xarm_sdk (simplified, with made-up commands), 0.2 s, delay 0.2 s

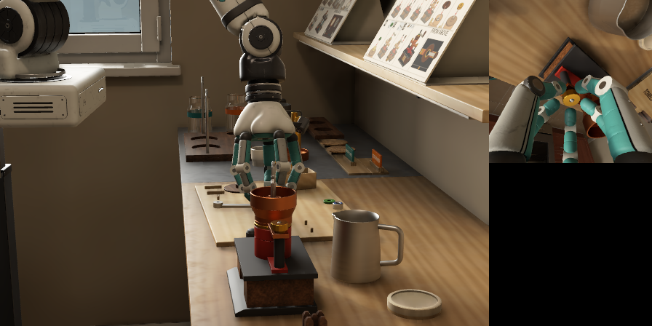R 509 -290 146, 3 -28 -96, -14 -95 28, 31, tips 0 -23 147, 23 -8 147, 14 18 147, -14 20 147, -23 -7 147. Base. Camera 471 -1559 488, 0 97 -22, 100 0 -1
arm.set_servo_cartesian([508.6, -289.9, 146.1, 163.8, -3.8, -7.5])
arm.set_gripper_position(167)
arm.move_thumb(0.0, -23.4, 147.1)
arm.move_index(23.1, -8.0, 147.1)
arm.move_middle(13.7, 18.4, 146.6)
arm.move_ring(-14.2, 19.5, 146.8)
arm.move_little(-23.1, -7.1, 146.9)
base.move(0.0, 0.0, 0.0)

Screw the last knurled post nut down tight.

arm.set_servo_cartesian([508.7, -291.4, 143.2, 164.2, 2.3, 14.1])
arm.set_gripper_position(145)
arm.move_thumb(0.0, -21.0, 146.7)
arm.move_index(20.4, -6.8, 146.7)
arm.move_middle(12.4, 16.2, 146.9)
arm.move_ring(-12.2, 16.8, 146.7)
arm.move_little(-20.1, -6.6, 146.9)
